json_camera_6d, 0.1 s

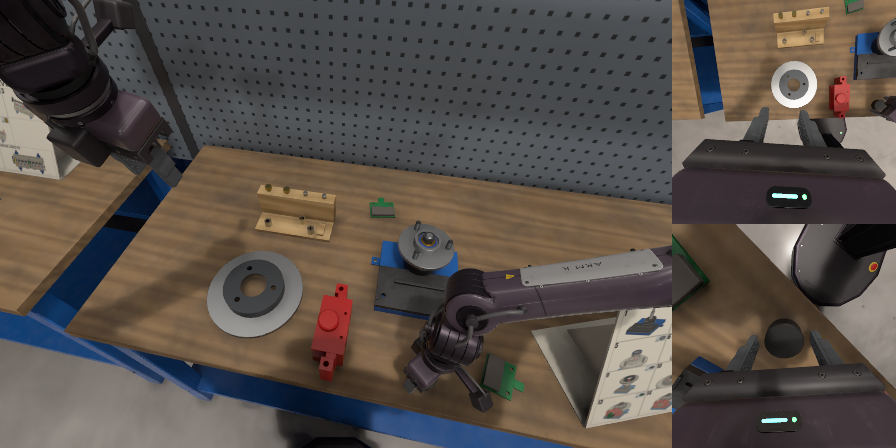R 181 307 646, 0 64 77, -81 45 -37, 74. L -233 -69 401, 0 38 93, 94 32 -13, 43. Base. Head 0 50. Camera 720, 0 -64 -77
{"right": {"position": [0.181, 0.307, 0.646], "rotation": [0.586, 0.627, -0.514, -0.811, 0.450, -0.375], "gripper": 0.074}, "left": {"position": [-0.233, -0.069, 0.401], "rotation": [0.345, -0.869, 0.356, 0.939, 0.320, -0.129], "gripper": 0.043}, "base": [0.000, 0.000, 0.000], "head": [-0.001, 0.879]}

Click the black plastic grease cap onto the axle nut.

{"right": {"position": [0.181, 0.308, 0.646], "rotation": [0.586, 0.625, -0.516, -0.810, 0.450, -0.375], "gripper": 0.034}, "left": {"position": [-0.233, -0.069, 0.401], "rotation": [0.344, -0.869, 0.356, 0.939, 0.319, -0.130], "gripper": 0.043}, "base": [0.000, 0.000, 0.000], "head": [0.000, 0.879]}
